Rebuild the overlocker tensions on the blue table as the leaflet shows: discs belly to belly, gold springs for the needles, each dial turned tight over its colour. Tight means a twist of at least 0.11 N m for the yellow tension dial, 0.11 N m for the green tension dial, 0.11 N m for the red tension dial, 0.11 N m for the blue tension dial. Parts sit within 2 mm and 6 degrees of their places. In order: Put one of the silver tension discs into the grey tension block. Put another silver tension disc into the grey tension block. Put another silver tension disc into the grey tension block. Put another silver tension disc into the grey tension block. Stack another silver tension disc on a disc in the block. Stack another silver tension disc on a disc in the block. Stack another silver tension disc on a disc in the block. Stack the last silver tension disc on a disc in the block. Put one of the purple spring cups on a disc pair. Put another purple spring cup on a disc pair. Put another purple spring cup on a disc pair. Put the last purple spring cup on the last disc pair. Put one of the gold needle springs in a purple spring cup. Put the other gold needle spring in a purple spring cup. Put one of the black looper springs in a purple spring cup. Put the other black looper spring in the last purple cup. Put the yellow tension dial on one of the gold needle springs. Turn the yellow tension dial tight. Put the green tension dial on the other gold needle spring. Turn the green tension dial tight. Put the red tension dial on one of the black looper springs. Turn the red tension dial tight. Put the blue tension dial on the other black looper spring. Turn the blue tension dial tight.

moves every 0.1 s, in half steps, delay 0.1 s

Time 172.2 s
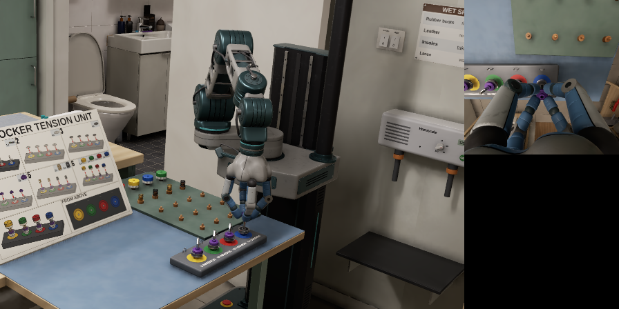C518 R520654632500600500599500514016t500483657i518500657m500518657r483500658e505561697

Ri493501497m500494498r507501497
Rt500502499i495501497m500495498r506501497
Ri494501497r506501497
Ri494501497r506501497
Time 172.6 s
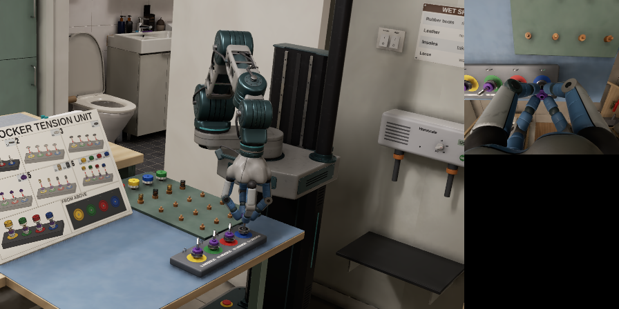C518 R520655632500600500599500514017t500483657i518500657m500518657r483500658e505561696

Ri494501498r506501498
R500504500
R500514500
R499522502
R499528502
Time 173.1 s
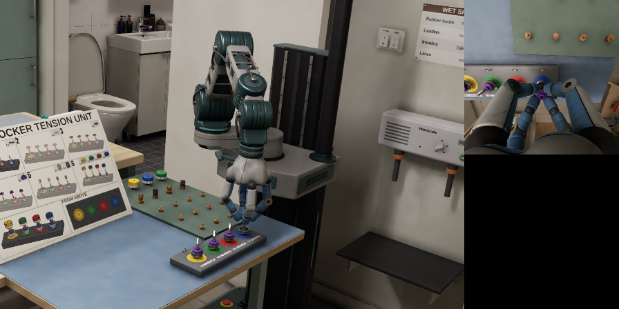C518 R520657632500600500599500514017t500483657i518500657m500518657r483500658e505562696

R500526500
R500524500
R500512500t500503499i495501497r507501497
hold
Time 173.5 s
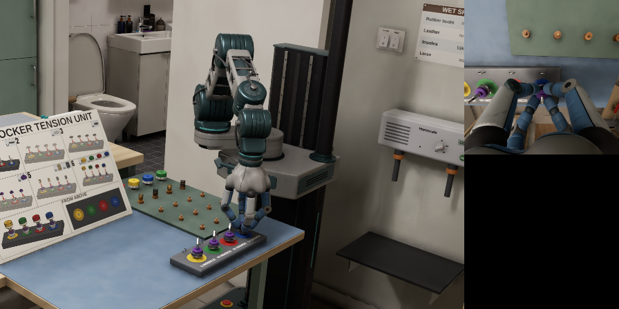C518 R520662632500600500599500514017t500483657i518500657m500518657r483500658e506564694

hold
Rt500502499i496501498m500496499r505501498
Rt500501500i498500500m500499500r502500500
Rt500499500i501500500m500501500r499500500
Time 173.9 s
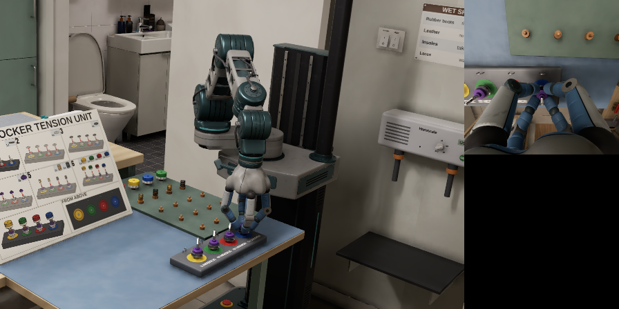C518 R520662632500600500599500514017t500483657i518500657m500519658r483500658e506564694

Rt500497500i503500500m500503500r497500500
Rt500495500i505500500m500505500r495500500
R500502500t500494500i505500500m500506500r492500499
Rt500496500i503500500m500503500r495500499
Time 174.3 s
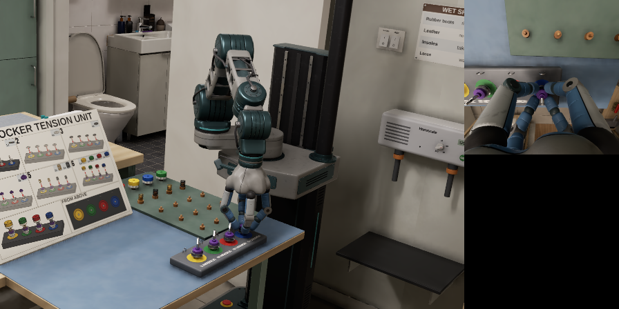C518 R520662632500600500599500514025t500479657i522500657m500522658r479500659e506564694

hold
R500496500
R500486500
R500474500r501500500
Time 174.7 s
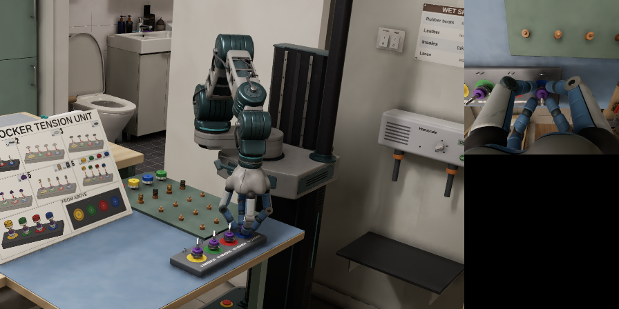C518 R520662632500600500599500514030t500476657i524500657m500525658r475500658e506563695

R500454500e495492516
R496440502
R483442512500504500500
R466452524500506500500
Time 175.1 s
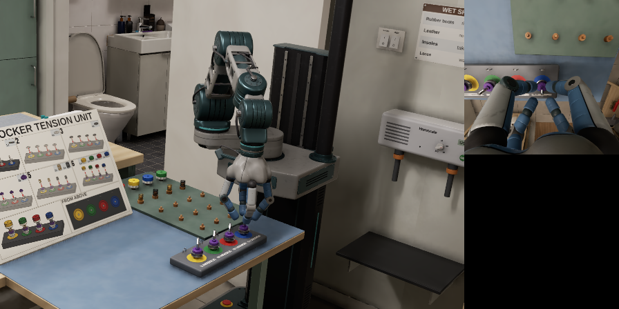C518 R520652632500600500599500514030t500476657i524500657m500525658r476500658e504560699

R440466539501508498500
R421478554501510498500
R407488562502510501500
R406494563502510501500
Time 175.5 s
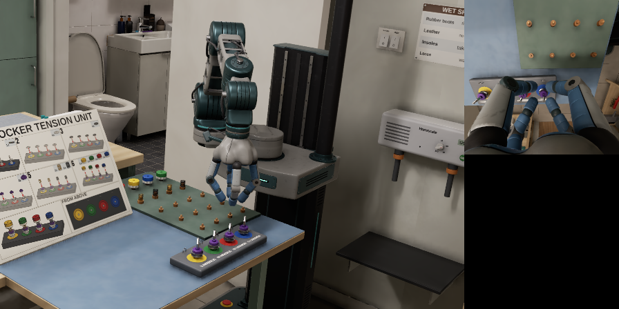C518 R506645641500600500600500508030t500476657i524500657m500525658r476500658e497555710

R406498563500512500500
R405500565500512500500
R405500565502512501500
R406500563502512501500
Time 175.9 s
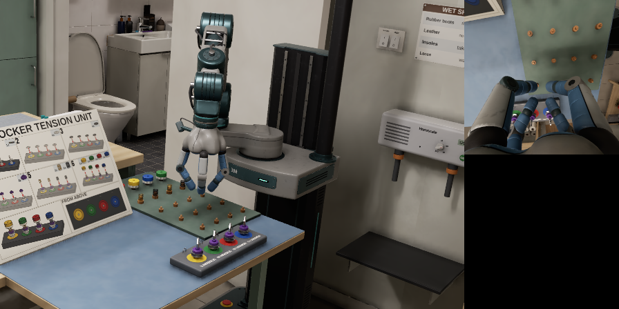C518 R486645654500600500600500500030t500476657i524500657m500525658r476500658e490552722

R406500563502512501500
R406500563500512500500e475502547
R406506563500512500500
R410514561500510500500
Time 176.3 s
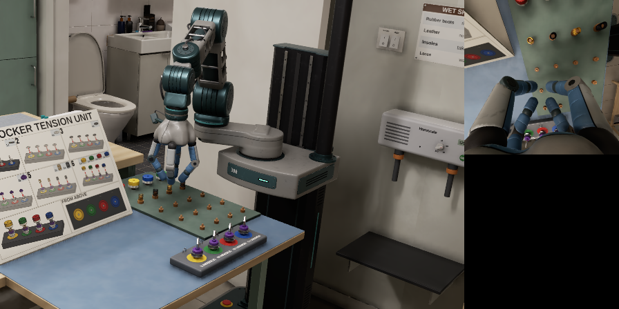C518 R466645667500600500600500491030t500476657i524500657m500525658r476500658e485552732

R419526553502510501500
R435538543502508501500
R458542527500508500500
R478542515
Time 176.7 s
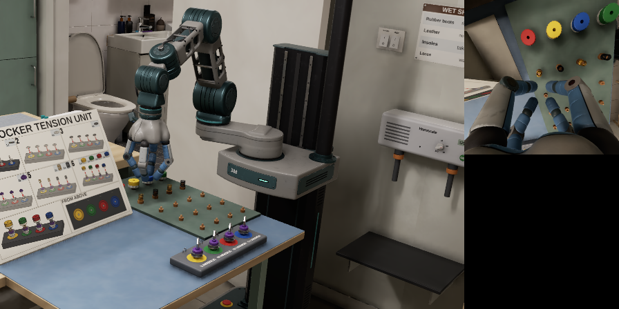C518 R451651677500600500599500484030t500476657i524500657m500525658r476500658e480553734

R492534507
R499526502
R500516500
R500510500
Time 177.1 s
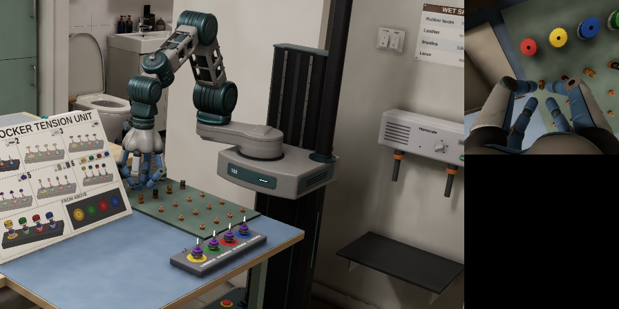C518 R449658679501600500599499483030t500476657i524500657m500525658r476500658e478555732

hold
hold
R500500500
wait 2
R500510500
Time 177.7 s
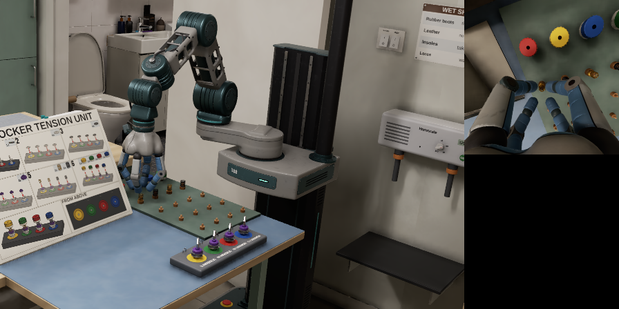C518 R449659679500600500599500483030t500476657i524500657m500525658r476500658e478555732

R500518500
R502526501502502501500
R502528501
R501524498
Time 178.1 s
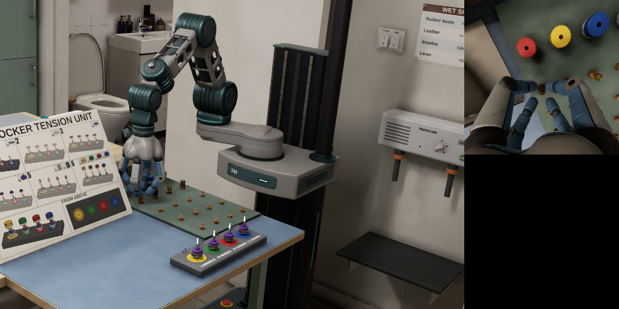C518 R449664679500600501598500482030t500476657i524500657m500525658r476500658e477556730

R500516500
R500510500
hold
hold
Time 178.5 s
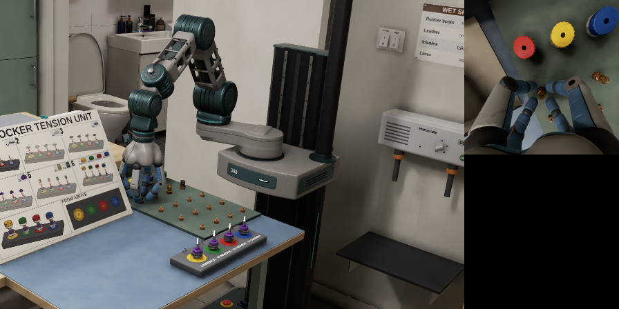C518 R449666679500600501598500482030t500476657i524500657m500525658r476500658e477557729

hold
Rt500505500i495500500m500494500r505500500
hold
Rt500505500m500494500r505500500
Rt500505500i495500500m500494500r505500500
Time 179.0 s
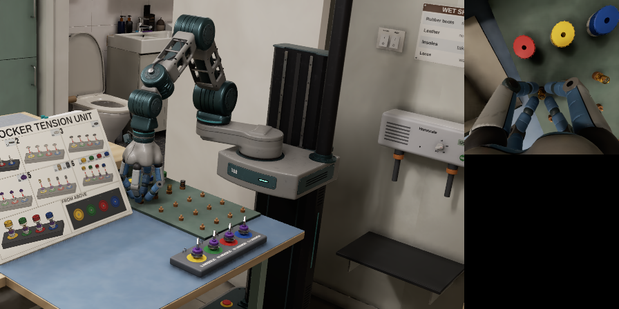C518 R449666679500600501598500482020t500481657i520500657m500519658r481500658e477557729

Rt500505500i495500500m500494500r505500500
Rt500505500i495500500m500494500r505500500
Rt500501500i495500500m500499500r505500500
Rt500502498i497500498m500495497r504500498
Rt500506497i493500496m500491495r508500496
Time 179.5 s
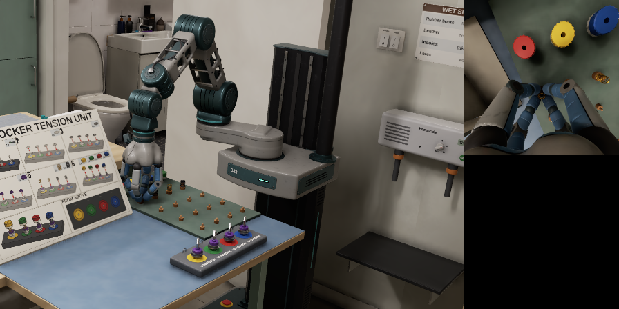C518 R449666679500600500598500482013t500484658i516500658m500516659r484500659e477557729

Rt500506497m500490495r508500495
R500498500m500491496
R500492500
R500484500
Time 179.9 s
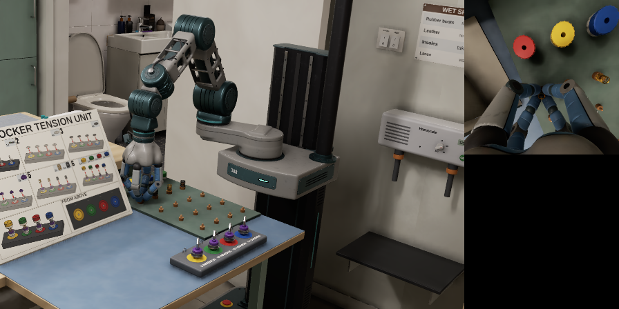C518 R449666679500600501598500482011t500485657i515500657m500515658r485500657e477557729

R500478500
R500472500
R501456498500498500500
R504442495500496500500
